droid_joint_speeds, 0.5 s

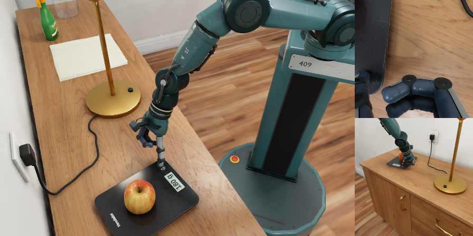R joints 7 54 68 81 -135 -13 -170, 457 -406 837, 32 -25 -91, -41 -91 11, 32, tips 0 -65 122, 10 -18 82, -10 -18 82. Torso joints 743. Camera 937 -134 1492, -67 -25 -70, -34 94 0

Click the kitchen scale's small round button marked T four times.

[0.03, -0.03, -0.10, 0.08, -0.05, -0.01, 0.06, 0.70, 0.000, 0.000, 0.000, 0.000, 0.000, 0.000, 0.000, 0.000, 0.000, 0.000]
